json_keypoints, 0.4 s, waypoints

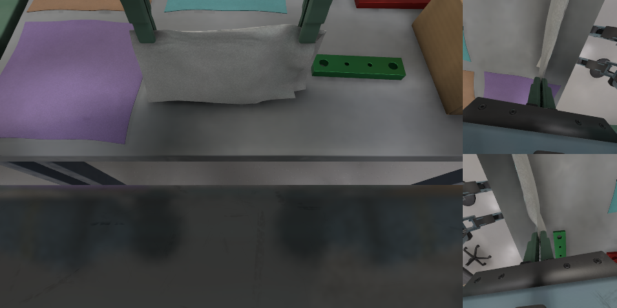R 452 -97 115, -10 0 -99, 99 1 -10, 5. L 451 108 116, -9 0 -100, -100 -1 9, 2. Base. Head 0 69. Camera 200 0 325, 36 0 -93, 0 -100 0
{"right": {"points": [464.7, -97.9, 234.3, 439.9, -97.6, 116.2, 464.8, -97.3, 113.7]}, "left": {"points": [461.9, 107.5, 235.6, 439.4, 107.9, 117.2, 461.7, 108.0, 115.1]}, "base": [0.0, 0.0, 0.000], "head": [0.000, 1.199]}

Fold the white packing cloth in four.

{"right": {"points": [511.9, -97.3, 199.8, 472.1, -97.6, 86.0, 495.9, -97.4, 80.3]}, "left": {"points": [510.8, 108.2, 200.7, 473.2, 108.5, 86.3, 492.6, 108.6, 81.7]}, "base": [-0.3, -0.3, 0.000], "head": [0.002, 1.197]}
